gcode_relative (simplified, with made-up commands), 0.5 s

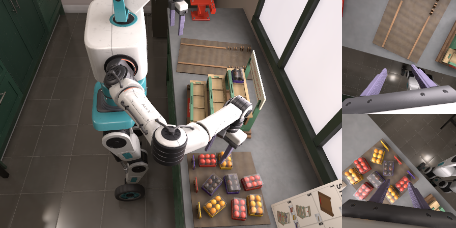R 382 -399 953, -17 -11 -98, -58 82 1, 63. L 330 350 1030, 0 0 -100, 34 -94 0, 86. Base. Camera 117 -841 1816, 11 60 -79, 99 -13 4

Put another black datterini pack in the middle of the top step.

T1 G91 G1 X-5.6 Y-67.8 Z-31.4
